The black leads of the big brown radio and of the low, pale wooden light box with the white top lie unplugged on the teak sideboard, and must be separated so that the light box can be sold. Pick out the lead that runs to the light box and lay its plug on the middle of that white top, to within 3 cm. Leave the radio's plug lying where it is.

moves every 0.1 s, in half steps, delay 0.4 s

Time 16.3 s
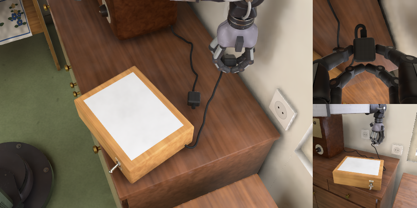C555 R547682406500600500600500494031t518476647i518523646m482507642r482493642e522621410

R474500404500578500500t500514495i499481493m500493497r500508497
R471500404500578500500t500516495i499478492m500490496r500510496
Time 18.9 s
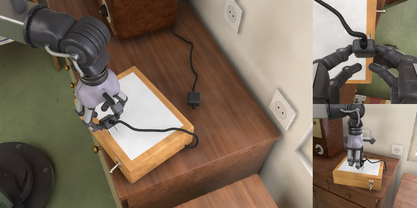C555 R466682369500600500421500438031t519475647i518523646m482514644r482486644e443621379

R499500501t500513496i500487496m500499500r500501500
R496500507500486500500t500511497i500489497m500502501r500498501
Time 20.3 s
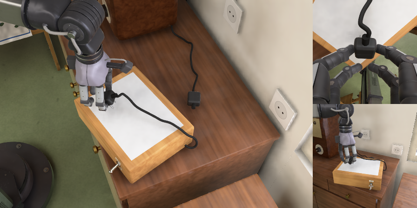C555 R464682382500600500494500400031t519477647i518524647m482512644r482488643e441621391

R521500486500468500500t500509497i500487496m500498499r500502499
R511500491500484500500t500513496i500481494m500490497r500509497
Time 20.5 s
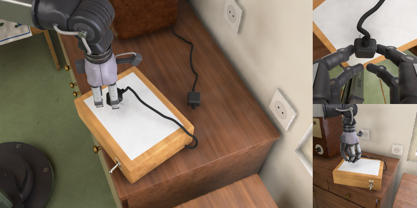C555 R469682381499600500522500402031t519477647i518524647m482510643r482490643e446621390

R506500497500494500500t500519493i500474490m500483493r500516493
Rm500487494
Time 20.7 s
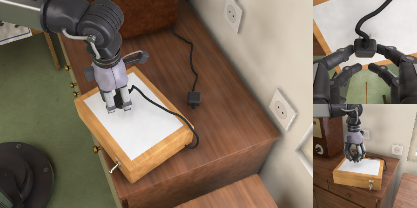C555 R473682379500600500538500408032t519477647i518524647m482513644r482487644e450621387

Rt499515495i501479493m500497499r500504499
Rt499510497i501485496m500504502r500496502
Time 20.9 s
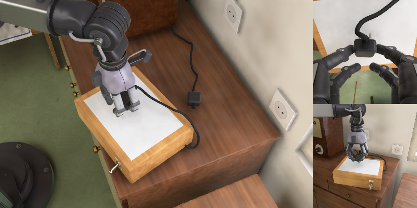C555 R476682377500600500553500415032t519476647i518524647m482516645r482484644e453621385

Rt500507498i501490497m500508503r500492503
R499502501t500505499i501492498m500509503r500491503
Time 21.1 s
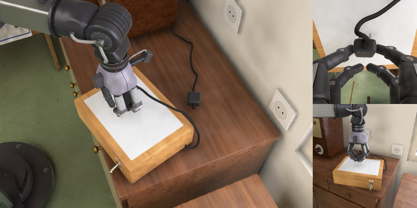C555 R477682376500600500556500417030t519477647i518523647m482507642r482493641e453621385

R499504501t500505499i501493499m500508503r500492503
R500504500t500506498i501491498m500503501r500497501
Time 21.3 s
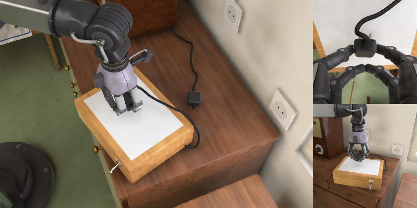C555 R477682376500600500556500417030t519477647i518524647m482506641r482494641e454621385

R500506500t500510497i501487496m500497499r500504499
R500506500i501486496m500495498
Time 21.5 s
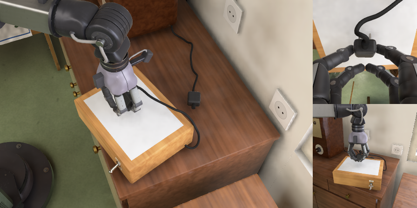C555 R477682376500600500556500417031t518477647i518524647m482509643r482491643e454621385

R500506500t500510497i501485495m500495498r500505498
R500508500t500509497i501486496m500498499r500502499
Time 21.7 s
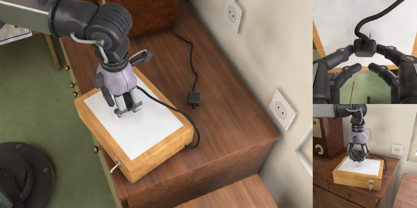C555 R477683377500600500556500417032t519476647i518524647m482515645r482485644e453621385

R500510500t500508498i501489497m500502501r500498501
R500510500t499507498i501490497m500504501r500496501
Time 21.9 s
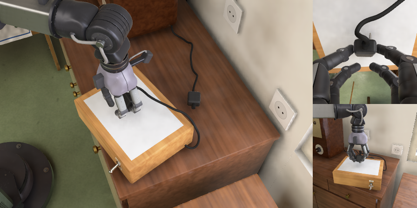C555 R477683377500600500556500417032t519477647i518524647m482515645r482485645e453622385

R500510500t499506498i501491497m500504501r500496501
R500510500i501492498m500504501r500496501
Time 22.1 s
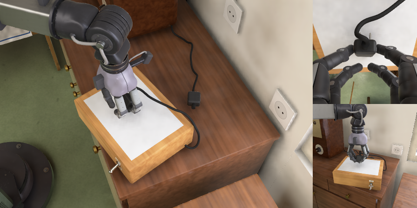C555 R477684377500600500556500417031t519477647i518524647m482512643r482488644e453622385

R500510500t500508498i501489497m500499500r500501500
R500508500t500512496i501483495m500493498r500507498
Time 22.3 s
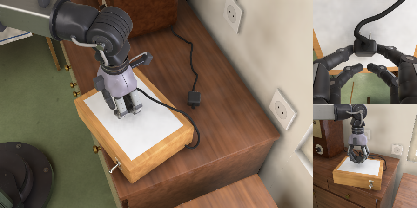C555 R477685377500600500556500417031t519477647i518524647m482511643r482489643e453623385

R500508500t500516494i501478492m500487495r500513495
R500510500t500515495i501479493m500491496r500509496
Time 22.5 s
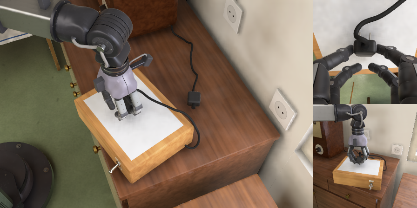C555 R477686377500600500556500417032t518476647i518524647m482514644r482486644e453624385

R500510500t500512497i501484495m500499500r500501500
R500508500t500508497i501487496m500505502r500495502
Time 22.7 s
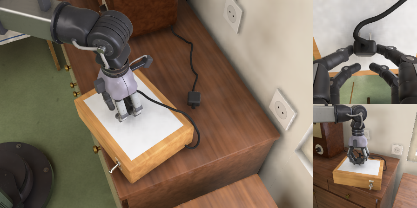C555 R477687377500600500556500417032t518476647i518524647m482515644r482485644e453626385

R500498500t500507498i501489498m500507503r500494503
Ri501489498m500505502r500495502
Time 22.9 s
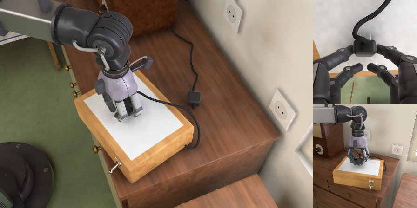C555 R477688377500600500556500417031t518477647i518524646m482509642r482491642e453626385

hold
Ri501489497r500499500
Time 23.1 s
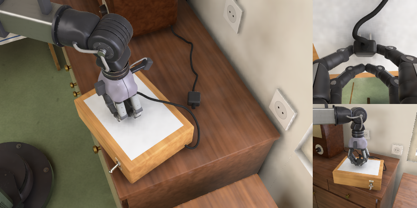C555 R477689377500600500556500417030t518477647i518523646m482507641r482493642e453628385

hold
hold
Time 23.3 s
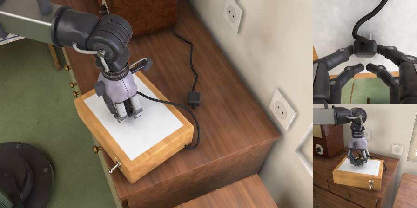C555 R477689377500600500556500417031t518477646i518524646m482509643r482491643e453628385

Rt500505499i500494499
Rt500501500i500499500
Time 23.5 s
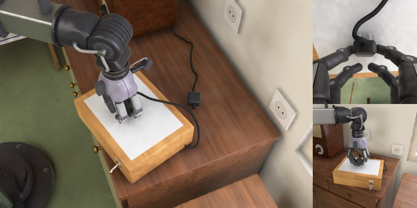C555 R477689377500600500556500417031t518476647i518524647m482513644r482488644e453627385

Rt500499500i500501500m500501500r500499500
Rt500498500i500502500m500502500r500498500
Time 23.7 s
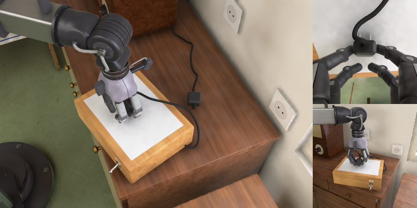C555 R477689377500600500556500417031t518476647i518524647m482513644r482487644e453627385

Rt500498500i500502500m500503500r500497500
Rt500498500i500502500m500504500r500496500
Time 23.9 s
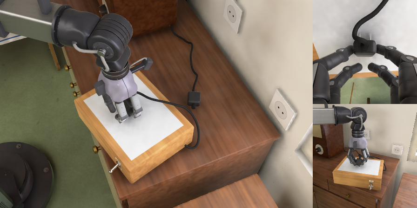C555 R477689377500600500556500417032t518476647i518524646m482513644r482487644e453627385

Rt500493499i500508499m500513501r500487501
Rt500487499i500514499m500519502r500481502
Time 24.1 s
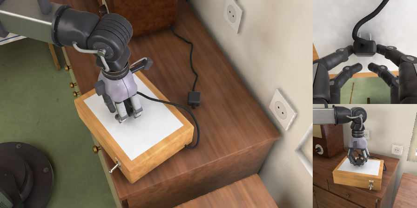C555 R477689377500600500556500417034t518475647i518525647m482513644r482487644e453627385

Rt500490500m500517502r500483502
Rt500496500i500505500m500511501r500489501
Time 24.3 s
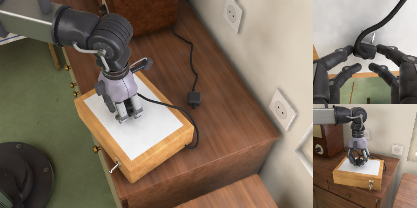C555 R477689377500600500556500417037t518473647i518526647m482514644r482486644e453627385

Rt500501500i500499500
hold
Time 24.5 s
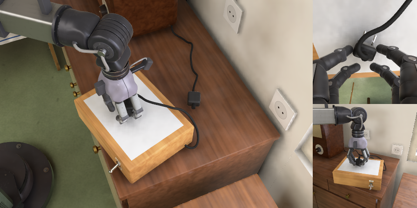C555 R477689377500600500556500417042t518471647i518529647m482519644r482481644e453627385

Rm500502500r500498500
hold
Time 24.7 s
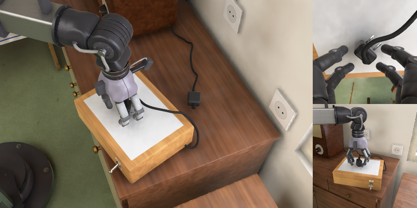C555 R477689377500600500556500417060t518462646i518538646m482531646r482469646e453627385

hold
R500496500
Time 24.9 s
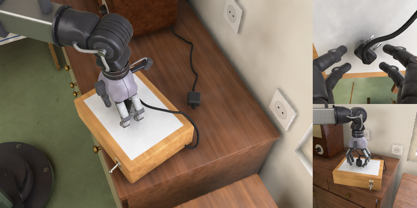C555 R477689377500600500556500417061t518462647i518539646m482535646r482465646e453627385

R500486500e500486500
R500468500e500470500
R500452500e500458500
R500444500e500454500
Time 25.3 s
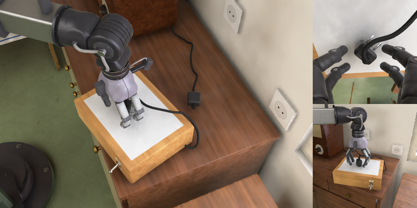C555 R477689377500600500556500417058t518463647i518537646m482537646r482463646e453627385

R500444500e500456500
R500444500e500456500
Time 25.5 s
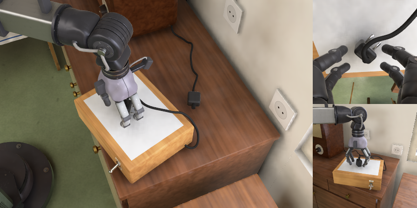C555 R477688377500600500556500417058t518463647i518537646m482537646r482463646e453626385

R500452500e500456500
R500468500e500468500
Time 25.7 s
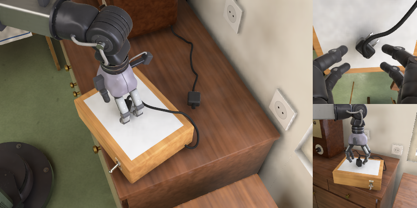C555 R477683377500600500556500417058t518463647i518537646m482537646r482463646e453621385

hold
hold
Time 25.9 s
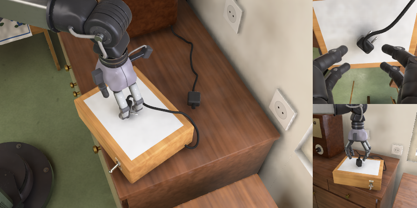C555 R477679377500600500556500417058t518463647i518537646m482537646r482463646e453616385

hold
hold
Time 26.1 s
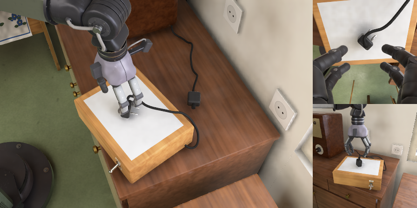C555 R477674377500600500556500417058t518463647i518537646m482537646r482463646e453611385

R497500500
R483500506
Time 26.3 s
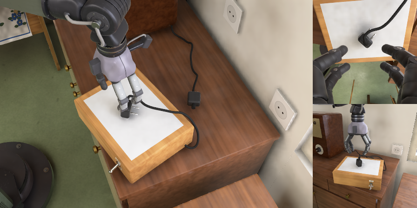C555 R477671377500600500556500417058t518463647i518537646m482537646r482463646e453610385

R464500513
R444500520
R435500524
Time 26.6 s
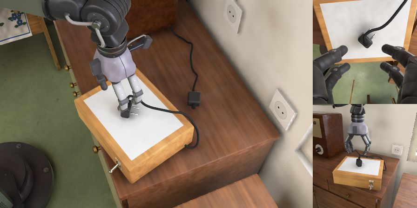C555 R477671377500600500556500417058t518463647i518537646m482537646r482463646e453610385

R430500526
R430500526
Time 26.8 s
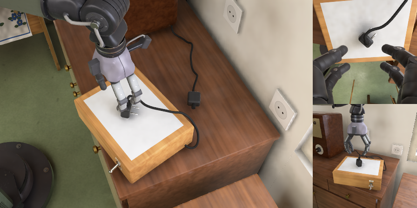C555 R475671377500600500556500417058t518463647i518537646m482537646r482463646e452610386

R444500520
R464500513
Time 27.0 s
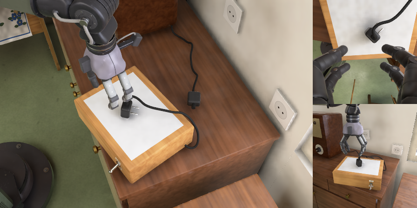C555 R470671379500600500556500417058t518463647i518537646m482537646r482463646e446610388

R483500506
hold
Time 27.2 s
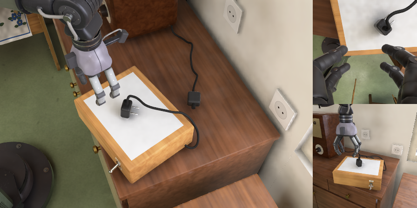C555 R462671382500600500556500417058t518463647i518537646m482537646r482463646e439610390

hold
hold
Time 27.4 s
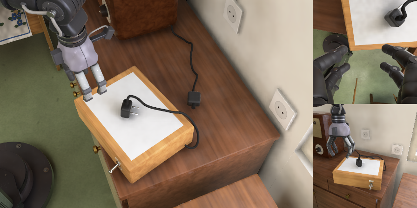C555 R455671384500600500556500417058t518463647i518537646m482537646r482463646e432610393

R500500500
hold
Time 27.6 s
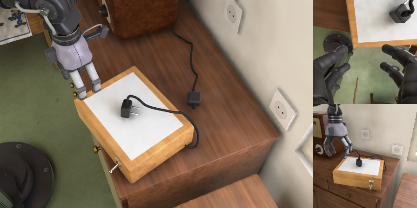C555 R453671385500600500556500417058t518463647i518537646m482537646r482463646e430610394

hold
hold
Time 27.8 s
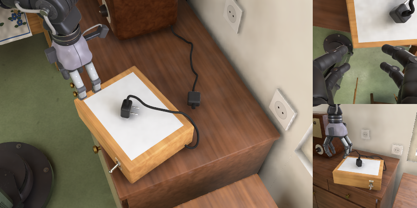C555 R453671385500600500556500417058t518463647i518537646m482537646r482463646e430610394

hold
hold
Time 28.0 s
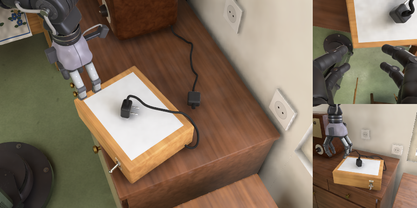C555 R453671385500600500556500417058t518463647i518537646m482537646r482463646e430610394

hold
hold
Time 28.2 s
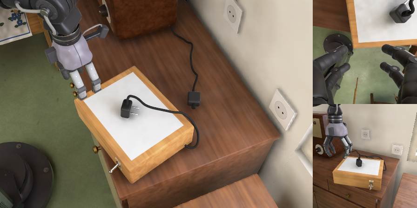C555 R453671385500600500556500417058t518463647i518537646m482537646r482463646e430610394

hold
hold
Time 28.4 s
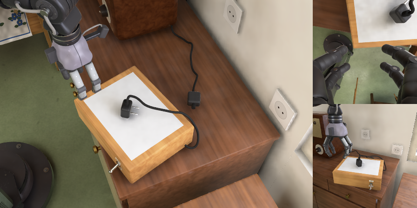C555 R453671385500600500556500417058t518463647i518537646m482537646r482463646e430610394

done
